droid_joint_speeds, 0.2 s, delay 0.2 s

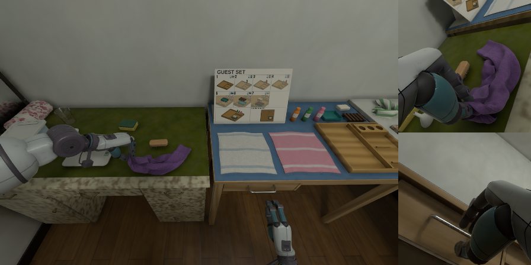R joints 6 45 -38 96 -120 -72 148, 465 -312 657, 97 1 -24, 24 0 97, 26, tips 21 35 153, 30 81 154, 5 81 154. L joints 68 74 -61 115 72 -35 -2, 634 309 814, 8 -7 -99, -75 65 -11, 0, tips 19 -45 154, 30 -63 155, 6 -64 155. Torso joints 438. Base. Head 0 46. Camera 216 0 1394, 70 0 -72, 0 -100 0

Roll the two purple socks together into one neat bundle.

[0.00, 0.00, 0.00, 0.00, 0.00, 0.00, 0.00, 0.78, 0.000, 0.000, 0.000, 0.000, 0.000, 0.000, 0.000, 0.000, 0.000, -0.15, 0.06, -0.04, -0.15, 0.24, 0.28, -0.40, 1.00, 0.000, 0.028, 0.008, 0.004, -0.029, 0.013, -0.001, -0.023, 0.002, 0.000, 0.000, 0.000, 0.00, 0.00, 0.00]
